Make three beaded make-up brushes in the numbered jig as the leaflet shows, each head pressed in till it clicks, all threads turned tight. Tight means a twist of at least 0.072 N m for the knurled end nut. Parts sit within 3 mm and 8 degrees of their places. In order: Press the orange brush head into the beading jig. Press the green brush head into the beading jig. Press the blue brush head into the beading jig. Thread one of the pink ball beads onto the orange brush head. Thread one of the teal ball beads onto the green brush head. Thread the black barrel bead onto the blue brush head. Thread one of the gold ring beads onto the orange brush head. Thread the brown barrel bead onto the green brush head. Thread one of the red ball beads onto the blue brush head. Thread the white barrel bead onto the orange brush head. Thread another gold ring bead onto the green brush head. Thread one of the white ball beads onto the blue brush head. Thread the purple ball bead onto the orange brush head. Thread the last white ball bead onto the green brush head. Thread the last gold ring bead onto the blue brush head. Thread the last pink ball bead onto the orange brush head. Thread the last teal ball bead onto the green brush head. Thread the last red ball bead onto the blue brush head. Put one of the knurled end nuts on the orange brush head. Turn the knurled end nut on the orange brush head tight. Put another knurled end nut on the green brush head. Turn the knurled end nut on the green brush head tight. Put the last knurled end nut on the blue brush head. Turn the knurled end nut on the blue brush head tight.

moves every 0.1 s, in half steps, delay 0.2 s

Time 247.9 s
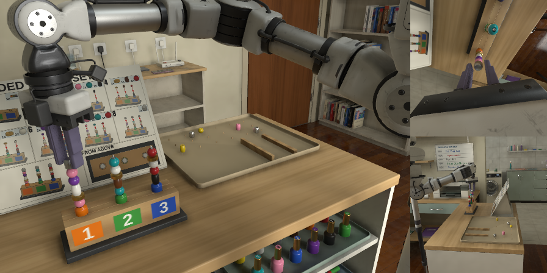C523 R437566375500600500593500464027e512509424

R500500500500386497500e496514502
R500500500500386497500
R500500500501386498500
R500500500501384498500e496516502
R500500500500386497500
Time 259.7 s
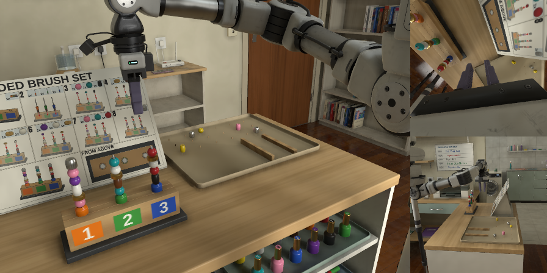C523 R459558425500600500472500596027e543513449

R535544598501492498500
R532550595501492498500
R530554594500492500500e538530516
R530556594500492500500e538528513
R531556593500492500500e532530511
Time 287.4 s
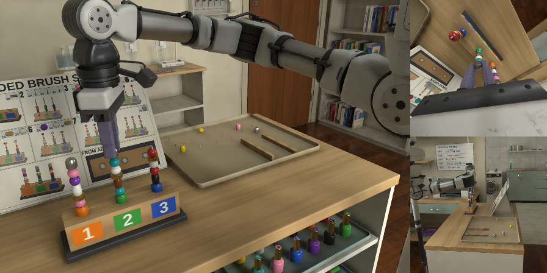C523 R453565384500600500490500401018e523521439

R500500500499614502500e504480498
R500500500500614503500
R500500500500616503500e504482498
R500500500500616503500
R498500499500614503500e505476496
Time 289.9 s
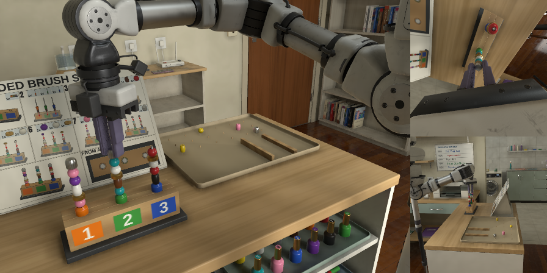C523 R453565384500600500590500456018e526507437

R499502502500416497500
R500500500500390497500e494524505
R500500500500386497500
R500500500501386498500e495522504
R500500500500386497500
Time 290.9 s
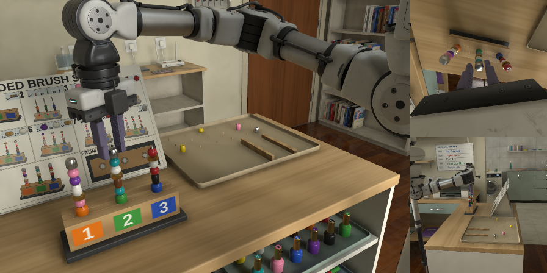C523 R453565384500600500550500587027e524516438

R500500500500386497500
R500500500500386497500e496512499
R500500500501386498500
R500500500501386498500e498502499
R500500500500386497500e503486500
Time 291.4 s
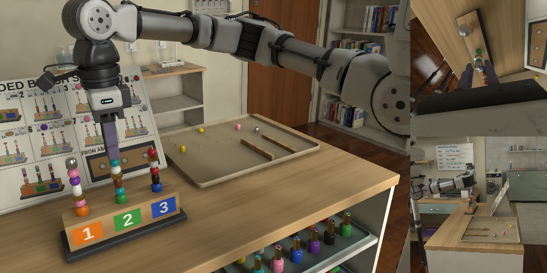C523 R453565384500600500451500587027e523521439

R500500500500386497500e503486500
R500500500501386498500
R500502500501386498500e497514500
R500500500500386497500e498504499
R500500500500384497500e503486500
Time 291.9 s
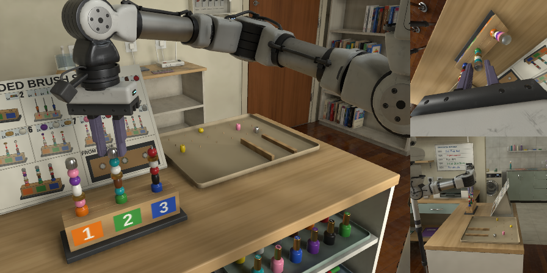C523 R453565384500600500400500503027e523520439

R500500500500384497500e503488500
R500500500500386497500
R500500500500386497500e497514500
R499500502501386498500e500502500
R500500500501386498500e504486501
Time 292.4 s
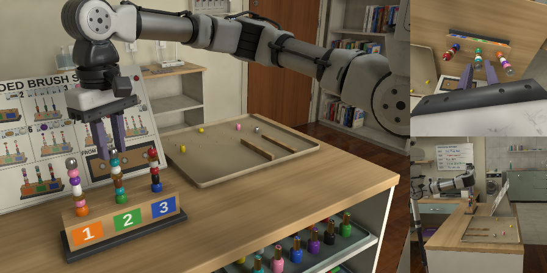C523 R453565384500600500447500415027e523521439

R500500500500386497500e504488501
R500500500500392497480
R500500500498426499500
R500500500498464499500
R500500500500488500500
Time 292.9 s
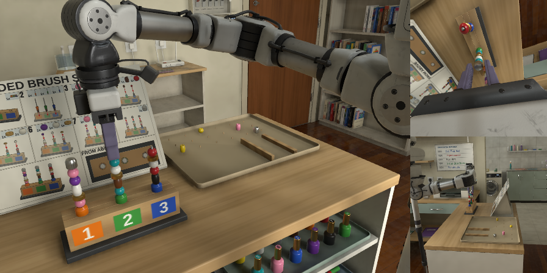C523 R453565384500600500542500409027e523520439

R500500500
hold
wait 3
R500500500500546500500e503488500
R500500500500592503500
R500500500500614503500e506478499
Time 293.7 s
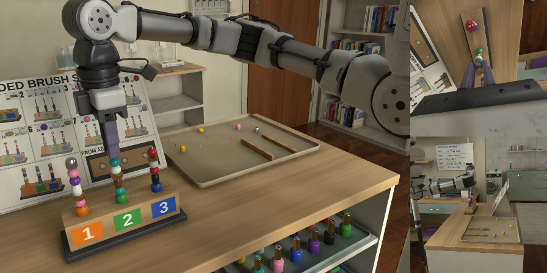C523 R453565384500600500550500414018e523522439

R500500500500614503500
R500500500500614503500e506480499
R500500500500614503500
R500500500499616502500e507476498
R500500500499616502500
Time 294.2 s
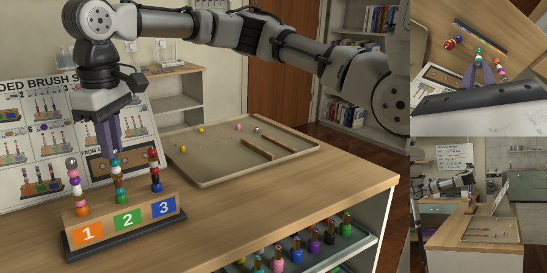C523 R453565384500600500469500405018e524517438

R500500500500614503500e507476498
R498500499500614503500
R498500499500614503500e508474496
R498500499499614504500
R498500499499616504500e509472494
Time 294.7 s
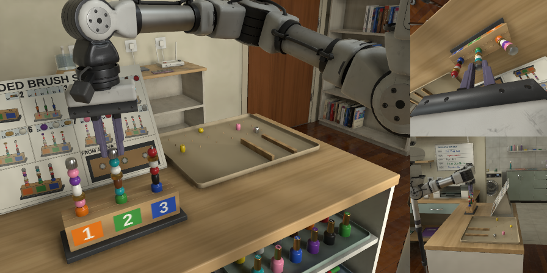C523 R453565384501600500401501489018e525511438

R498500499500616503500e501494498
R498500499500614503500
R498500499500614503500
R499500502500614503500e499504502
R497500500500614503500
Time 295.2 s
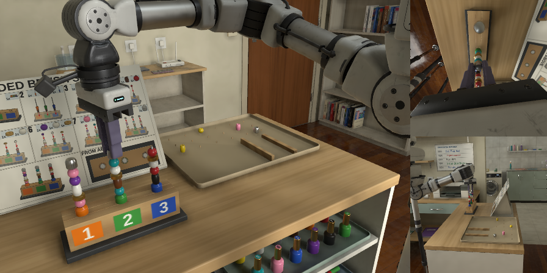C523 R453565384501600500440500580018e526507437

R497500500500616503500
R500500500500616503500e499508502
R500500500502614504500
R500500500500614503500
R500500500500616503500e499504502
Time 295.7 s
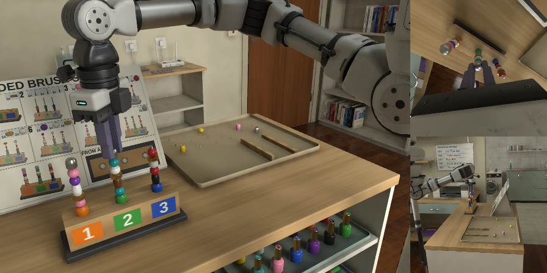C523 R453565384501600500539500592018e526507437

R500500500500616503500
R498500499500614503500
R500500500500610503500e500506503
R498500499500584503500
R500500500500464500500e501492498
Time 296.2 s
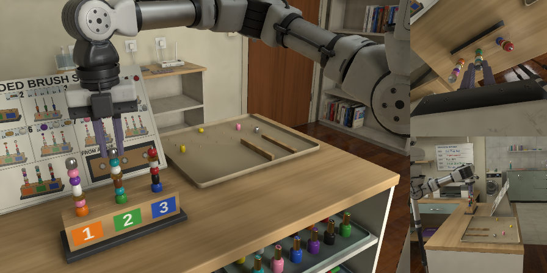C523 R453565384500600500597500524018e526507437

hold
hold
hold
hold
R498500499500524500500
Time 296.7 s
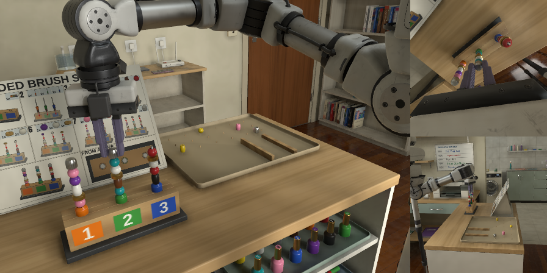C523 R453565384500600501600500510018e526506437

R498500499500544500500
R500500500500534500500
hold
hold
hold
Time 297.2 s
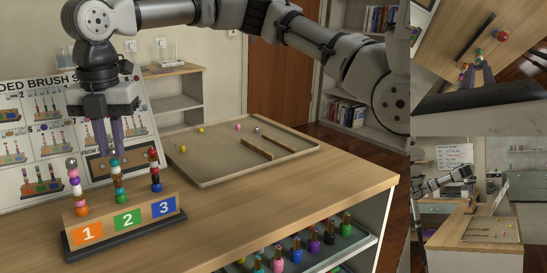C523 R453565384501600500600499490018e526506436

R499500502500508500500
R499500502500516500500
hold
hold
R498500499
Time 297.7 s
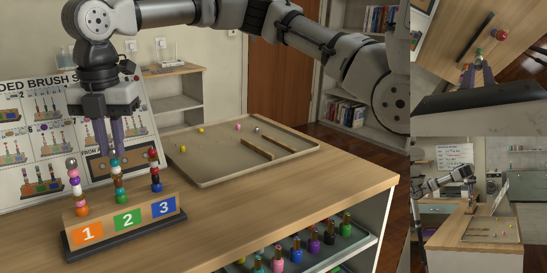C523 R453565384501600500599499484018e526505436

hold
R498500499499502502500
R500500500499510502500
R500500500500516503500e504490498
hold
R498500499500504500500
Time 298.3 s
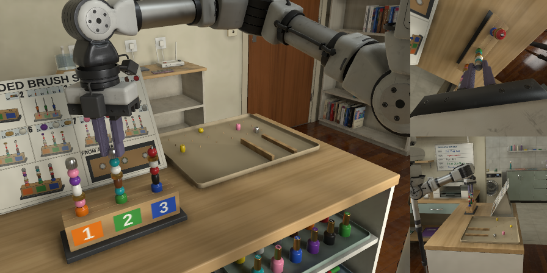C523 R453565384501600500598499478018e526505436

hold
hold
R500500500500504500510
R500500500500498500509
R500500500500466500500
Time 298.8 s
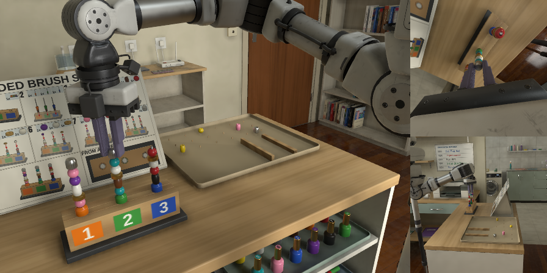C523 R453565384501600500597499475018e526504436

R500500500498430499500e496516505
R500500500500410497500
R499500502500408497500
R500500500500408497500e495520504
R500502500500406497500
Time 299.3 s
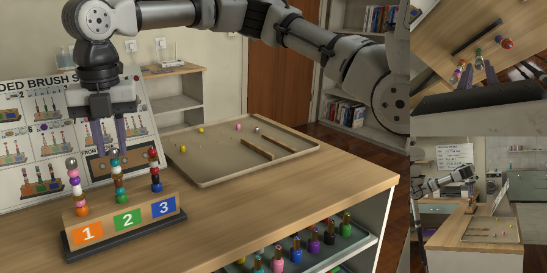C523 R453565384500600500597500525027e526507437

R500500500501406498500e496516502
R500500500500408497500
R500500500500408497500e496514502
R500500500500412497481
R500500500501438498500
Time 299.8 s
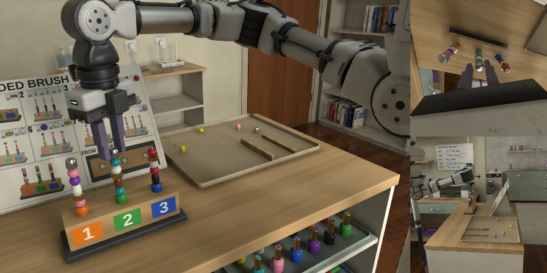C523 R453565384501600501554499584027e524513438

R500500500500468500500
hold
R500500500500498500500
hold
hold
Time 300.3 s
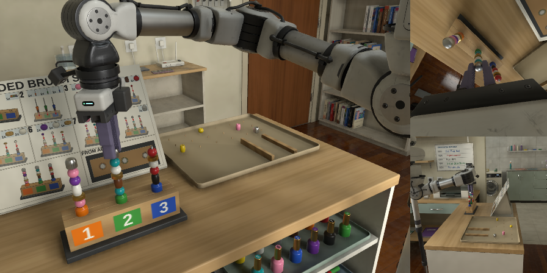C523 R453565384500600501510499600018e524515438

hold
hold
R500500500500538500500
R500500500500578503500e504482498
R500500500500596503500
R500500500500480500500
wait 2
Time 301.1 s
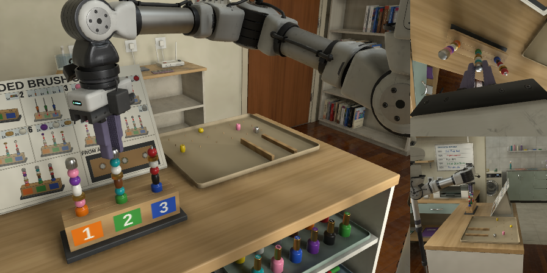C523 R453565384501600501551499586018e524513438

hold
hold
R500500500500522500500
R500500500500542500500e502486497
R500500500500534500500
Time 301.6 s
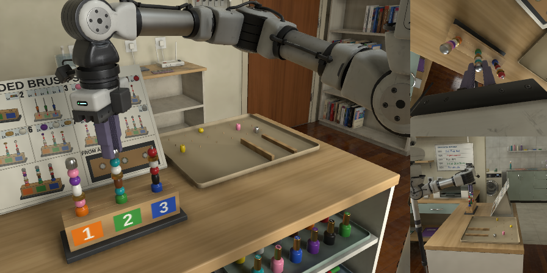C523 R453565384500600501527499596018e524515438

R500500500500514500500
hold
hold
R500500500500508500500
R500500500500514500500
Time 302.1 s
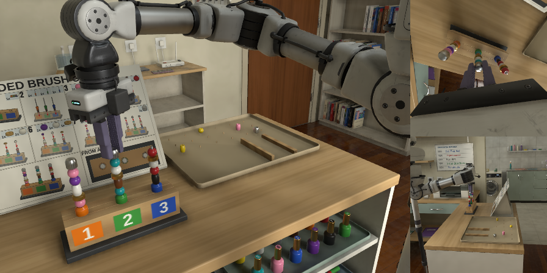C523 R453565384501600501546499589018e524514438

R500500500500512500500
hold
hold
R498500499500500500510
R498500499500500500509
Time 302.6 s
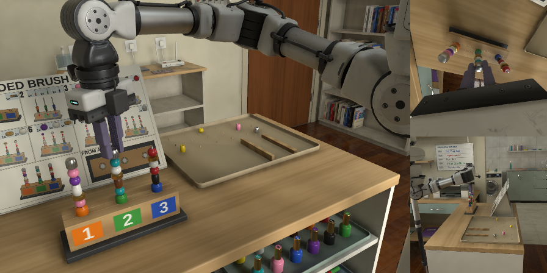C523 R453565384501600501552499585018e524513438

hold
hold
R500500500500496500500
R502500501500464500500
R502500501500432500500
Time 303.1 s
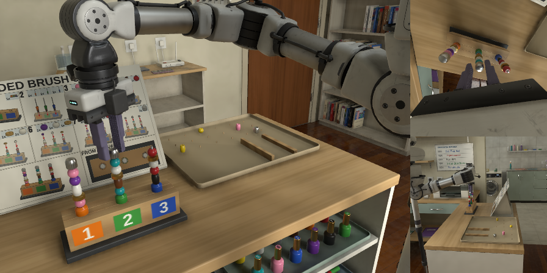C523 R453565384501600501552499585027e524513438

R500500500500414497500e496516502
R500500500500416497500
R500500500500446497500
hold
hold
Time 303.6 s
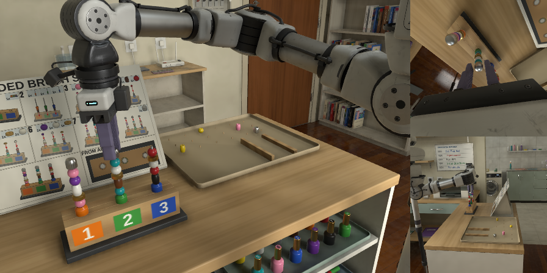C523 R453565384501600501493500600027e523517438

hold
R502484501
R505466506500498500500e510476500
R523454529500492500500
R543456556500484500500
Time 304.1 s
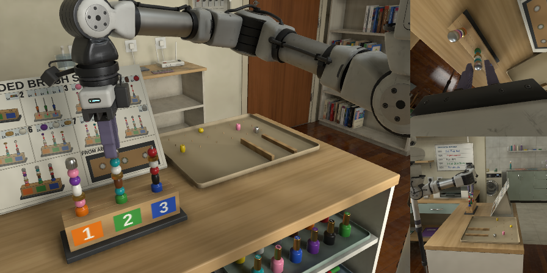C523 R453564384501600501490499600027e523517438

R558474577500478500500
R563494586500476500500e583498549
R565508590500476497500e590500546
R567514591500474497500e598490539
R565522590500474497500e602488533
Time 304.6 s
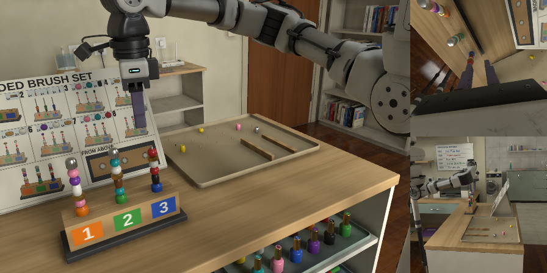C523 R466556402500600501474499596027e538514447

R566526589500474497500e597504529
R565530587500476497500e591526528
R565534587500476497500e585536523
R563538586501476498500e584536517
R562538585500474500500e583536512
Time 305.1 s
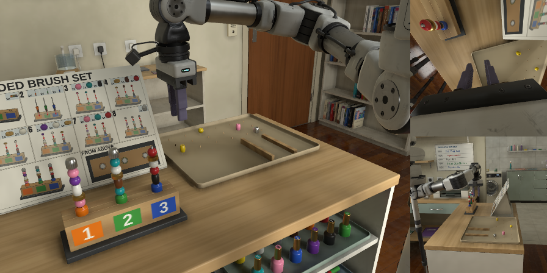C523 R482563425500600501452500588027e563515456

R562538585498474499500e580534506
R563540586500476497500e578534502
R563540586501476498500e578532498
R563538586500476500500e569528494
R563538586498474499500
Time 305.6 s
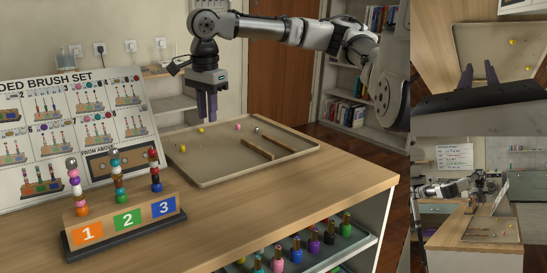C523 R499573448500600501433500575027e585525459

R563538586498474499500
R562538585500476500500
R562538585501476498500e552518486
R562538585501474498500
R563536586500474500500
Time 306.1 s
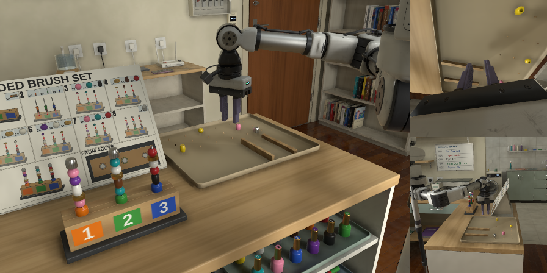C523 R515583471500600500418500558027e602533457

R563536586500476500500e535514489
R563538583500476500500
R558536580500476500500
R553532574500478500500
R539522556500484500500
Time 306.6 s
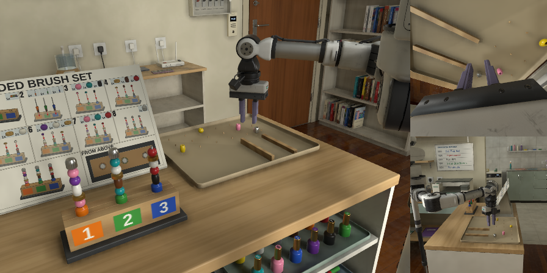C523 R531593493500600500407500538027e612538454

R525514533501490498500
R511506515
hold
hold
hold
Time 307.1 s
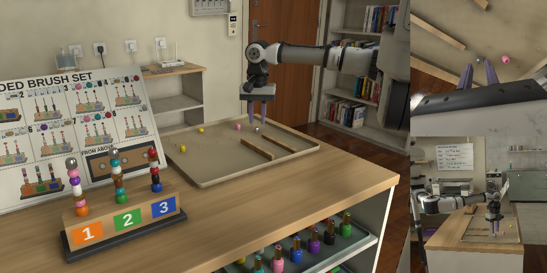C523 R538598504500600500404500528027e613541453

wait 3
R497510500e500496500
R496520499
R497528500
R497532500
R500524500
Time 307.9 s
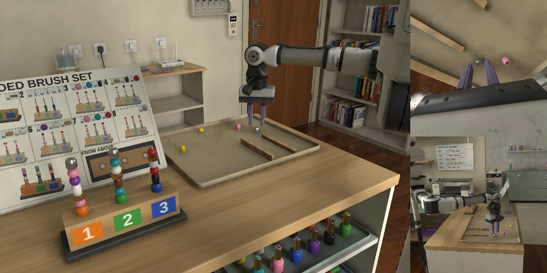C523 R538600504500600501404500528027e613541453

R500512500
hold
R500502500
R500502500500500500486
hold
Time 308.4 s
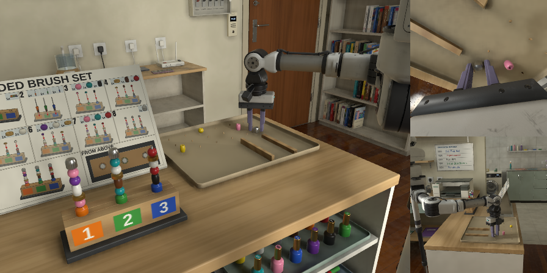C523 R538605504500600501404500528027e613543453

hold
hold
hold
hold
R500482500
R498464496
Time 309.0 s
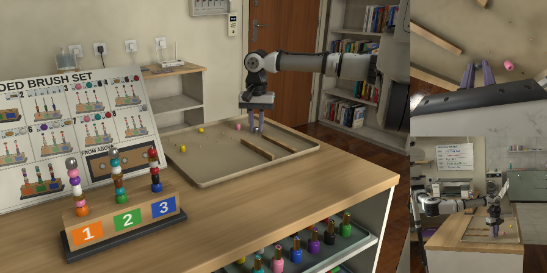C523 R538605504500600501404500528018e613544453

R487444478
R473438455500498500500e499468502
R458444432e499468502
R449460418500498500500e489480505
R444470411e482490507
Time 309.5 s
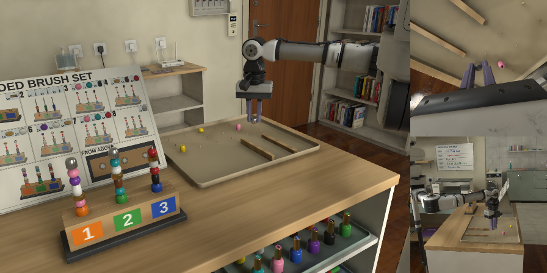C523 R534593497500600501404500527018e613539453

R444470411498498499500
R445470410e473482510
R445470410499498502500e465480511
R444468411499496502500e462482512
R444468411e453484513
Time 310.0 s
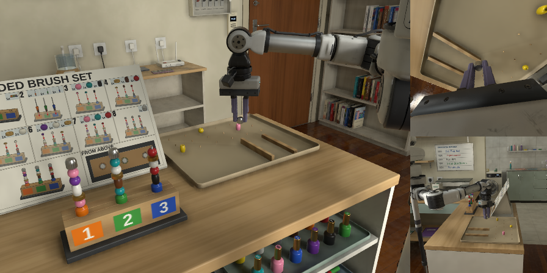C523 R520584474500600501403500526018e608534455

R444468411500498500500e446480513
R444468411500498500500e442478512
R445468410e436478510
R444468411500498500500e430476508
R442470410e426474505
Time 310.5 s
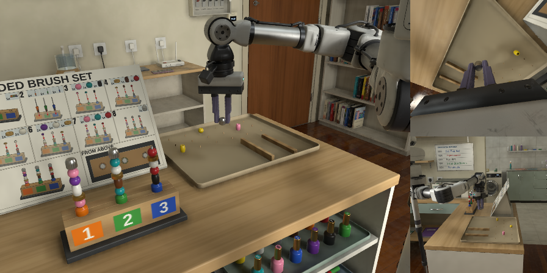C523 R507576453500600501403500524018e596529458

R442468410499498502500e420474501
R444468411499498502500e422474498
R445468410499498502500e414474492
R444468411500498500500e411470486
R442468410500496500500e410470481
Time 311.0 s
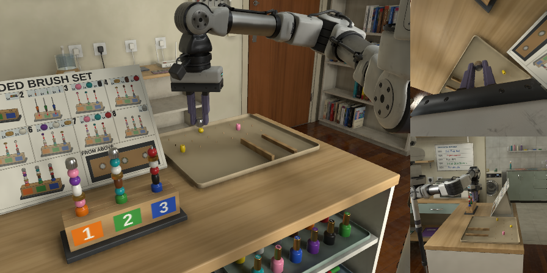C523 R491567427500600501402500522018e576522459

R442470410e411472476
R444474411500498503500e413474470
R446482415e416480468
R451490422499498502500e423486466
R463496443
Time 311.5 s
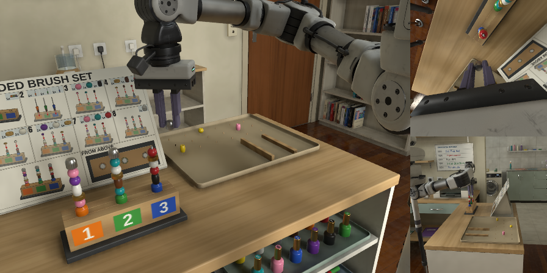C523 R478560405500600501402500520018e552514453

R477498463
R489500485
R496500495
hold
hold
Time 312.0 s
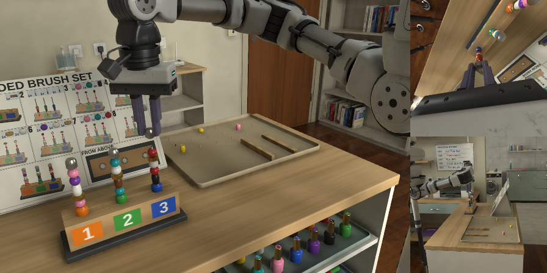C523 R469559392500600501402500519018e539512447

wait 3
R499510504
R500520507
R500520507
R501512506
R500512503
R500514500
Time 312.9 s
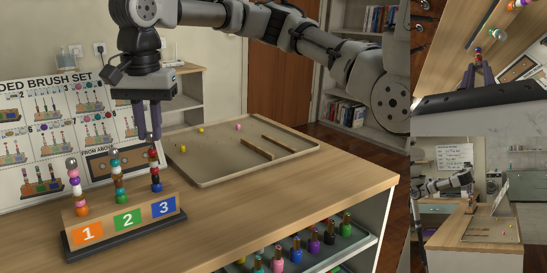C523 R469562393500600500402500519018e539514448

R500512500
R500508500
hold
R499504502
hold
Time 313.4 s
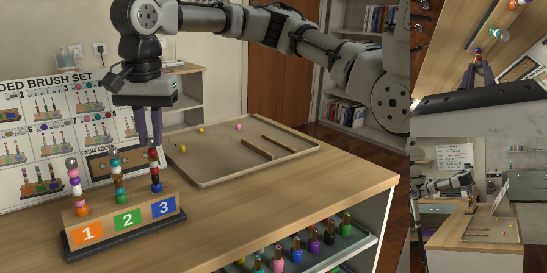C523 R469564393500600500402500519018e540515448

hold
R500504500502544501500e504484498
R500504500500586503500
R500504500500606503500e509468494
R500504500500608503500
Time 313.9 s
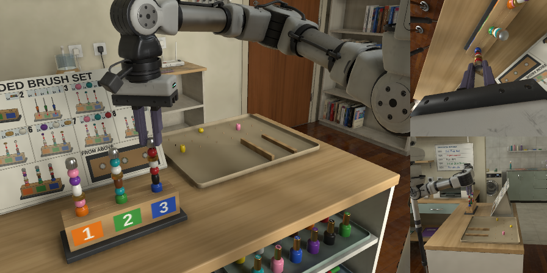C523 R469564393500600501404500530018e540514448

R500504500500610503500e508470493
R500504500499610502500
R500504500499610502500e503496500
R500504503500610503500
R499504502500610503500e501496498
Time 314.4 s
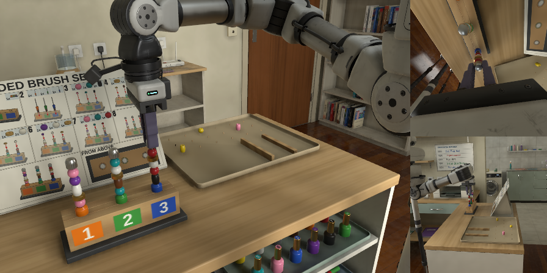C523 R469564393500600500470500595018e542507446

R500504500500610503500e498508503
R500502500500608503500
R500502500499608502500
R500502500499610502500e500504500
R500502500500610503500
